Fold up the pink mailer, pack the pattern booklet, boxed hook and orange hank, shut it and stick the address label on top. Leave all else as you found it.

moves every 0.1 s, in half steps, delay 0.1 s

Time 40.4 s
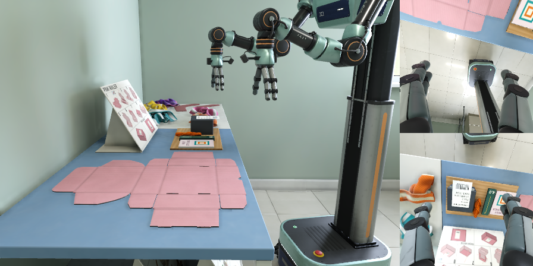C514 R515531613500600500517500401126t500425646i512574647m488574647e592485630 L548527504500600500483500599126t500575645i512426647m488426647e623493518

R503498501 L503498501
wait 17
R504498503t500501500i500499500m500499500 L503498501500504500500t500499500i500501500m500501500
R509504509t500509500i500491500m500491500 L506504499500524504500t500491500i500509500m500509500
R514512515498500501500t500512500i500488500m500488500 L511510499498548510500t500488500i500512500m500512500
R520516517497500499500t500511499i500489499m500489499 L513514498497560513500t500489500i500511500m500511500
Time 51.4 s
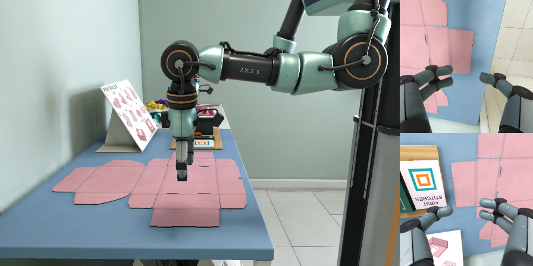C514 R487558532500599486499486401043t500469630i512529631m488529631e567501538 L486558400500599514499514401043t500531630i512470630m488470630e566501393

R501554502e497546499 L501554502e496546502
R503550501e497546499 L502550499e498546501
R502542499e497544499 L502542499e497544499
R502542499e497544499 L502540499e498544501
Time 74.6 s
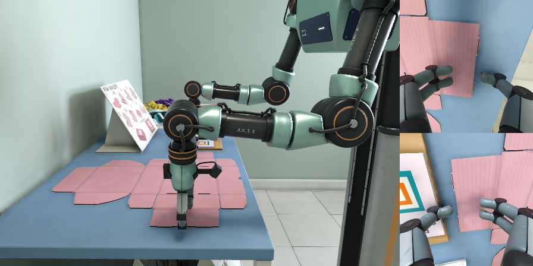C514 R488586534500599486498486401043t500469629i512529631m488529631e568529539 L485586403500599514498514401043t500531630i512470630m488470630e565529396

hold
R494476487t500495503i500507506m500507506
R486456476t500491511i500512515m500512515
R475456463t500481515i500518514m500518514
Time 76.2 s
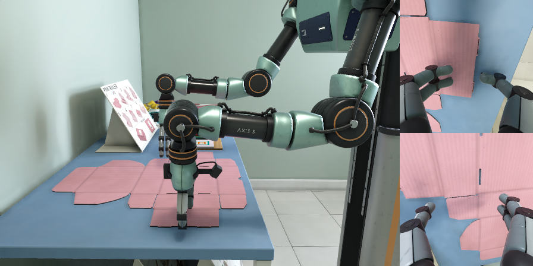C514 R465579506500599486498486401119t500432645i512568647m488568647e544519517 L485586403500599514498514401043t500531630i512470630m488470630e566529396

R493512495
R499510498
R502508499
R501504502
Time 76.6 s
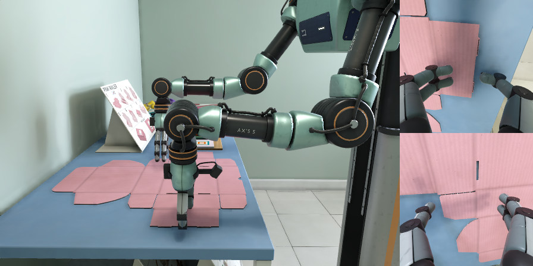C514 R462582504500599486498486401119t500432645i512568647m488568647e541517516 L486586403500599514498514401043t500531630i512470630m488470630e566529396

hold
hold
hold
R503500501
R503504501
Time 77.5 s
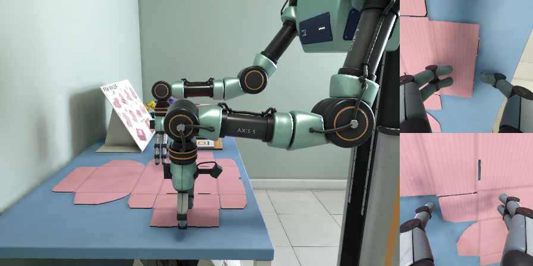C514 R462585504500599486498486401119t500432645i512568647m488568647e541517517 L486586403500599514498514401043t500531630i512470630m488470630e566529396

R503508501
R503498501
hold
hold
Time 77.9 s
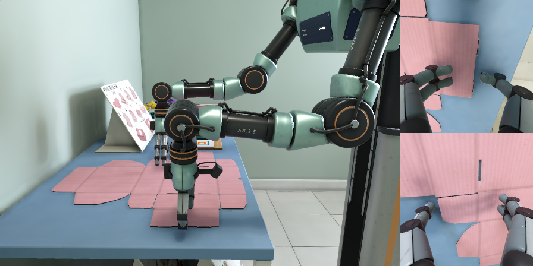C514 R462585504500599487498487401119t500432645i512568647m488568647e541517516 L486586403500599514498514401043t500531630i512470630m488470630e566529396

hold
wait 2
R504498489498500501500
R504498476
R503498465
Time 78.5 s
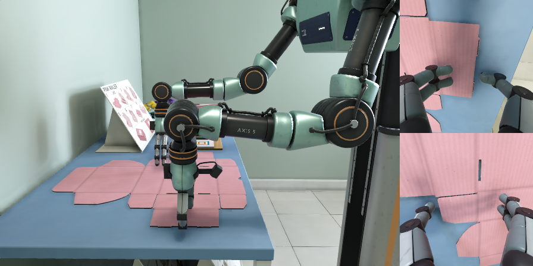C514 R462585503500599486498486401119t500431645i512568647m488568647e541517515 L486586404500599514498514401043t500531630i512470630m488470630e566529396

R502500463
R501498466
R501498475t500502501i500496500m500496500
R501490488i500495500m500495500
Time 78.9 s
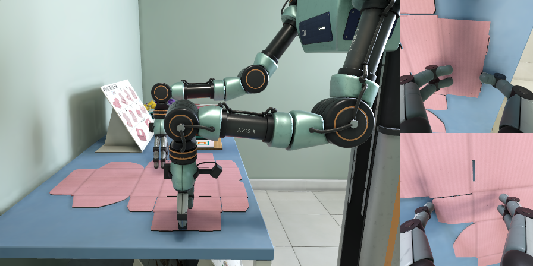C514 R462585496500599486498486401120t500430645i512568647m488568647e541516512 L486586403500599514498514401043t500531630i512470630m488470630e566529396

R504480503i500491500m500491500
R507472514i500488500m500488500
R512466521t500499500i500488500m500488500
R516458523i500488500m500488500
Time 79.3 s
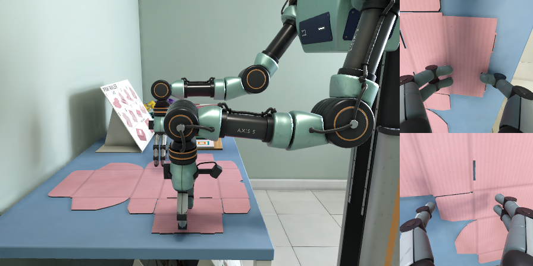C514 R462582496500599486498486401109t500432646i512558647m488558647e542517512 L485586403500599514498514401043t500531630i512470630m488470630e566529396

R518458522i500488497m500488497
R512472514i500488493m500488493
Ri500487486m500487486
Rt500501500i500488487m500488487
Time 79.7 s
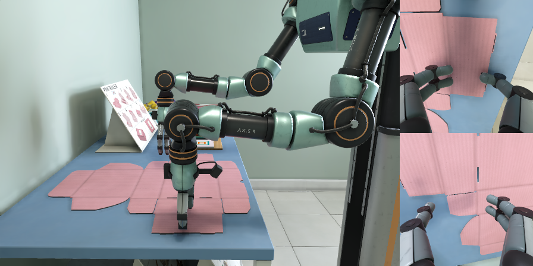C514 R465575500499599486498486401092t500431646i512540642m488540642e545519513 L486586403500599514498514401043t500531630i512470630m488470630e566529396

R501498502t500516501i500497501m500497501
Rt500510500i500499497m500499497
Rt500515499i500498497m500498497
Rt500515497i500498495m500498495
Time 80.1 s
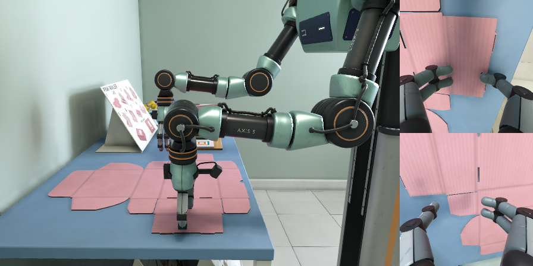C514 R465575500500599486498486401073t500442646i512532634m488532634e545519513 L485586403500599514498514401043t500531630i512470630m488470630e566529396

Ri500498498m500498498
R503498501t500508497i500499499m500499499
Rt500504497
Rt500501499
Rt500504495
Rt500508490
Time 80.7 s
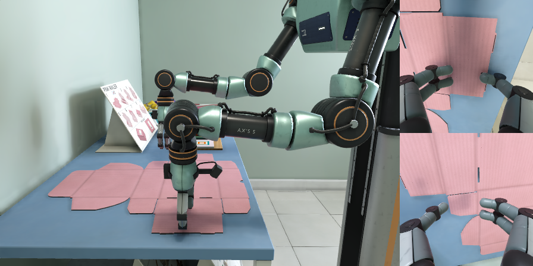C514 R465575501500599486498486401054t500459641i512530631m488530631e545519513 L486586403500599514498514401043t500531630i512470630m488470630e566529396

Rt500508488
Rt500505492
R506500508t500503496 L502498499
R523508529t500505500i500495498m500495498 L504498496
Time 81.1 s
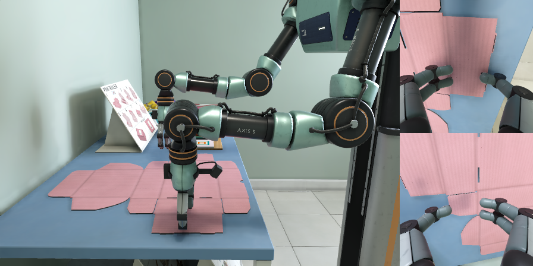C514 R465575501500599486498486401046t500467630i512530631m488530631e545519513 L486586403500599514498514401043t500531630i512470630m488470630e566529396

R539516548500498500500t500498502i500501500m500501500 L505496493
R548520557t500501500i500501500m500501500 L506496490
R547518555t500500499 L506496490500498500500
R547520555 L506498490
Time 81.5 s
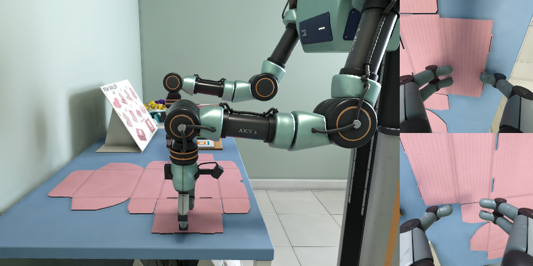C514 R472578510500599486499486401044t500468630i512529630m488529630e551523518 L486586402500599514498514401043t500531630i512470630m488470630e566529395

R545520556 L506498490
R545520556500498500500 L505498491
R546520557 L504496489
R546520557 L506496490
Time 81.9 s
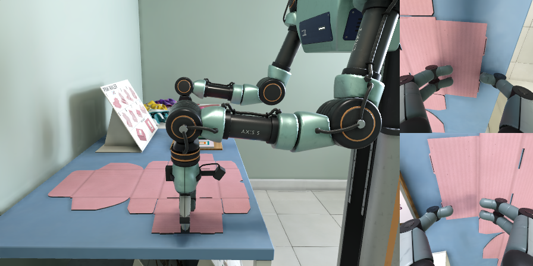C514 R482582521500599486499486401043t500469629i512529630m488529630e560527527 L487586400500599514499514401043t500531630i512470630m488470630e567529393

R540518549 L506498490500498500500
R526510530
hold
hold
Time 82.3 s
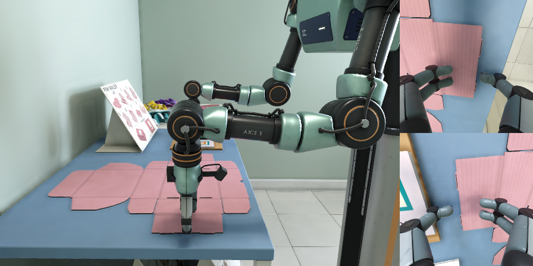C514 R488585529500599486500486401043t500469629i512529630m488529630e568529535 L488586398500599514500514401043t500531630i512470630m488470630e568529391

hold
hold
hold
R504500498 L504496503
hold
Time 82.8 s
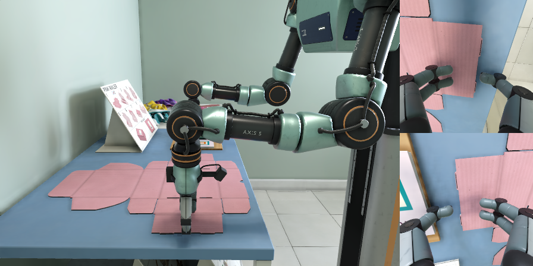C514 R488586529500599486500486401043t500469629i512529630m488529630e568529535 L487586398500599514500514401043t500531630i512470630m488470630e568529391

hold
hold
L502500499
R502504499 L503504501
R502508499 L501508502
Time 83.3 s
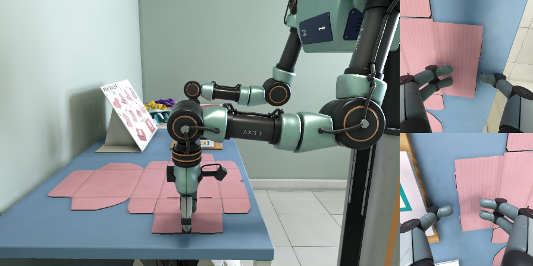C514 R488586529500599486500486401043t500469629i512529630m488529630e568529535 L488586398500599514500514401043t500531630i512470630m488470630e568529391

R502510499 L501510502
R500510500 L501510502
R501510497 L503510501
R501510497 L503510501
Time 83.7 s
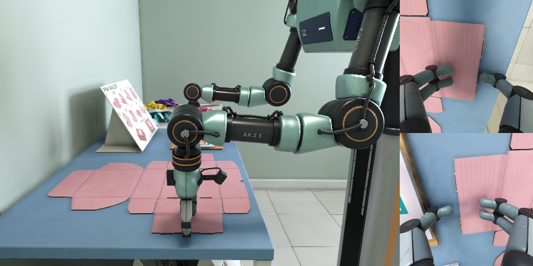C514 R488589529500599486500486401043t500469629i512529630m488529630e568529535 L488588399500599514500514401043t500531630i512470630m488470630e568529392

R502510499 L503510501
R503508501 L501508502
R503508501 L500508500
R503510501 L502508499
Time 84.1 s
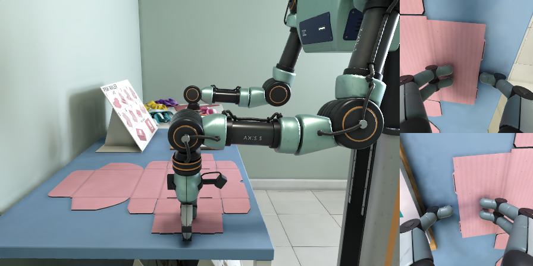C514 R488590528500599486500486401043t500469629i512529630m488529630e568529534 L488590399500599514500514401043t500531629i512470630m488470630e568529392

R502496499 L503496501
hold
Rt500499502
Rt500499501
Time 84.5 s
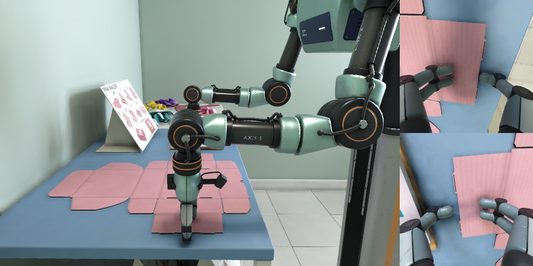C514 R488590528500599486500486401043t500469629i512529630m488529630e568529534 L488590399500599514500514401043t500531629i512470630m488470630e568529392

L502498499
hold
R502500499
R499504498 L500502500499500498500
